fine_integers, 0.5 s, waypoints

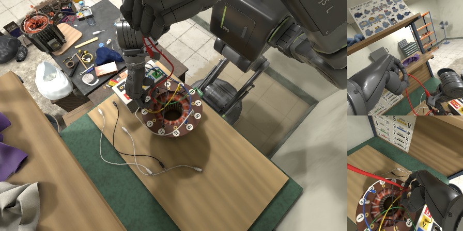R 566 28 276, -28 33 -90, 95 24 -21, 1, tips 17 34 107, 20 55 109, 7 44 63, -10 41 57, -22 40 51. L 558 57 592, 37 -36 -85, -85 22 -47, 0, tips 18 -40 107, 19 -52 108, 6 -45 63, -10 -43 56, -22 -41 51. Base. Camera 687 294 832, -23 -29 -93, -74 67 -2
56560,2822,27583,-17060,-20857,-1127,67,1735,3409,10693,2031,5538,10896,659,4413,6325,-972,4069,5665,-2151,4031,5141,55840,5679,59230,-17186,23806,-8128,0,1781,-4024,10692,1935,-5223,10820,620,-4471,6278,-989,-4278,5596,-2171,-4140,5082,0,0,0

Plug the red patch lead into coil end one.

57994,329,25427,-20130,-20831,-1956,0,1846,4301,10204,2075,4638,10296,658,4527,6222,-1018,4306,5540,-2135,4092,5108,57812,11345,48687,-19605,23660,-7401,47,1985,-5795,9475,2246,-3580,9600,620,-4448,6341,-1027,-4234,5605,-2127,-4122,5092,-3,1,0
